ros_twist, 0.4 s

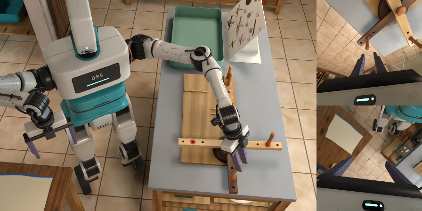R 364 -249 1164, 0 0 -100, 0 100 0, 128. L 694 374 1054, 39 18 -91, -42 91 0, 33. Base. Camera 1088 -214 2225, -54 29 -79, 46 89 1

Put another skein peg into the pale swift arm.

right_twist: {linear: {x: 0.000, y: 0.000, z: 0.000}, angular: {x: 0.00, y: 0.00, z: 0.00}}
right_gripper: {position: 0.128}
left_twist: {linear: {x: -0.185, y: 0.118, z: 0.005}, angular: {x: -0.12, y: 0.12, z: 0.22}}
left_gripper: {position: 0.033}
cmd_vel: {linear: {x: 0.000, y: 0.000}, angular: {z: 0.000}}
